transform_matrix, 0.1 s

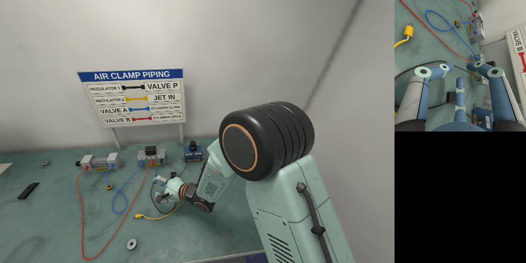R 448 320 938, 53 73 -43, 83 -33 45, 30, tips 0 -23 146, 20 11 147, -20 12 147. Base. Head -7 38. Camera 59 199 1522, 79 -10 -61, -13 -99 0
matrix: -0.186 0.828 0.528 0.448 0.594 -0.334 0.732 0.320 0.783 0.450 -0.430 0.938; gripper: 0.030; thumb: 0.000 -0.023 0.146; index: 0.020 0.011 0.147; middle: -0.020 0.012 0.147
base: 0.000 0.000 0.000
head: -0.129 0.655

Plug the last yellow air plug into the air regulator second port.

matrix: -0.273 0.882 0.385 0.426 0.575 -0.171 0.800 0.319 0.771 0.440 -0.461 0.937; gripper: 0.029
